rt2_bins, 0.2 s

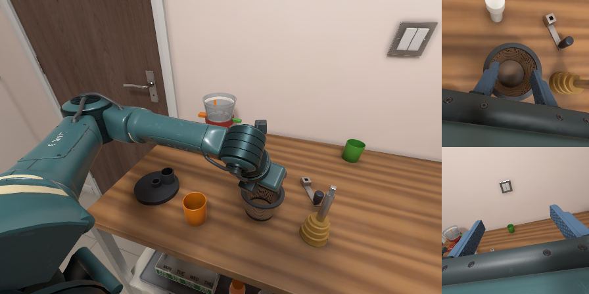R 367 -262 478, 97 24 -7, 24 -97 1, 110. L 458 171 105, 57 0 -82, 1 -100 0, 53. Base. Head 34 34. Camera 102 50 460, 68 47 -56, 57 -82 0

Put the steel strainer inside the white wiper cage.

0 128 128 128 128 128 128 0 133 129 114 129 130 129 133 128 128 128 128 128
